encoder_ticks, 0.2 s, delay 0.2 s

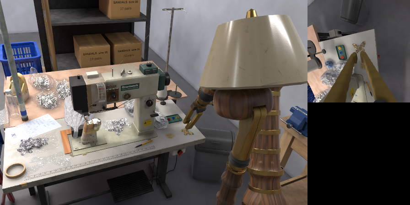R joints -28 27 113 20 18 -123, 780 442 96, 30 28 -91, -67 -62 -41, 14. Camera -536 227 1061, 80 27 -53, 36 -93 7
1730,2356,3331,2279,2253,647,14

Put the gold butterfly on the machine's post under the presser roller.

1753,2417,3283,2402,2272,415,14
